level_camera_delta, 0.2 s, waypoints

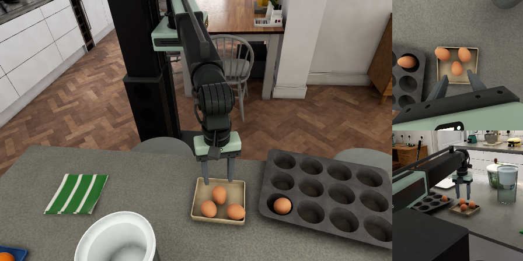R 23 558 441, 1 100 -3, -99 1 -11, 55. Camera 1571, -4 65 76, 100 7 0

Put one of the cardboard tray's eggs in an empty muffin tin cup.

R499513499
